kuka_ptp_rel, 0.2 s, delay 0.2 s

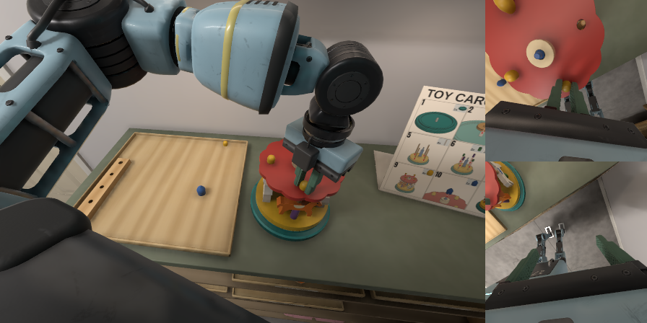R joints 143 56 -69 124 -48 115 -99, 300 -246 364, 0 0 -100, 0 -100 0, 110. L joints 134 14 -101 98 110 -82 52, 444 10 181, -1 0 -100, -48 -88 1, 17. Torso joints 431. Base. Head 23 46. Camera 175 31 492, 64 27 -72, 39 -92 0

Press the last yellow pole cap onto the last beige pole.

L: PTP_REL {A1 0.12, A2 0.01, A3 0.14, A4 -0.08, A5 0.14, A6 -0.19, A7 -0.06}
L: GRIP(29.7)
